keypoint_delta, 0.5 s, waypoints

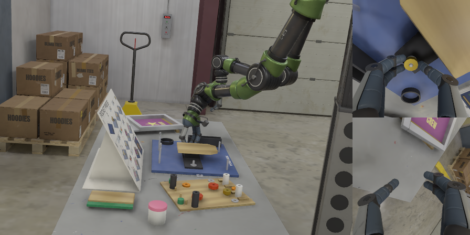R 204 447 2107, -38 86 33, -65 -51 56, 52, tips 0 -35 145, 12 34 146, -12 34 147. L 102 548 1715, 0 100 1, -69 1 -72, 23, tips 0 21 144, 12 -19 146, -12 -19 146. Base. Camera 587, 2 24 97, 100 -8 0

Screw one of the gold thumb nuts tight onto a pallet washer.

R500500501497498502503503497t500499500i500500500m500501500 L500499501518500491483501502t500499500i500500500m500500500 B500500500
